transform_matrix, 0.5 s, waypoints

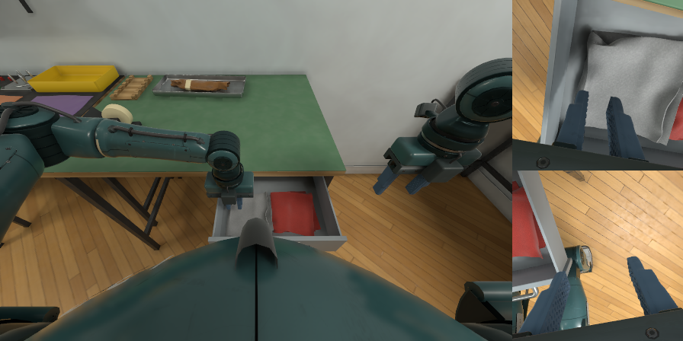R 328 -295 913, -1 -1 -100, 1 -100 1, 60. L 365 62 776, 0 0 -100, 0 -100 0, 20. Base. Head 0 50. Camera 106 0 1232, 64 0 -77, 0 -100 0
right matrix: 1.000 0.007 -0.006 0.328 0.007 -1.000 -0.006 -0.295 -0.006 0.006 -1.000 0.913; gripper: 0.060
left matrix: 1.000 -0.002 0.003 0.365 -0.002 -1.000 -0.001 0.062 0.003 0.001 -1.000 0.776; gripper: 0.020
base: 0.000 0.000 0.000
head: 0.001 0.872

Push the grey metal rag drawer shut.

right matrix: 1.000 0.007 -0.006 0.328 0.007 -1.000 -0.007 -0.295 -0.006 0.006 -1.000 0.913
left matrix: 1.000 -0.001 0.004 0.352 -0.001 -1.000 0.000 0.049 0.004 0.000 -1.000 0.812; gripper: 0.027
head: 0.003 0.872
